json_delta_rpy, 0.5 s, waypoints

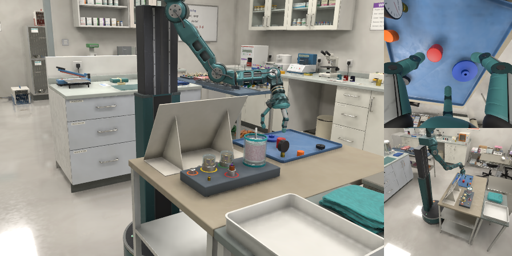R 468 314 97, 1 0 -100, -95 32 -1, 103, tips 0 -60 152, 52 30 152, -52 30 152. Base. Camera 1515 -916 508, -79 56 -26, 57 82 1

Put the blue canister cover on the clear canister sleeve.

{"arm": {"position": {"x": -68.1, "y": 47.1, "z": -38.2}, "rotation": {"roll": 0.2, "pitch": 0.4, "yaw": 0.0}, "thumb": {"thumb_x": 0.0, "thumb_y": -0.2, "thumb_z": 0.0}, "index": {"index_x": 0.1, "index_y": -0.3, "index_z": 0.0}, "middle": {"middle_x": 0.0, "middle_y": 0.7, "middle_z": 0.0}}}
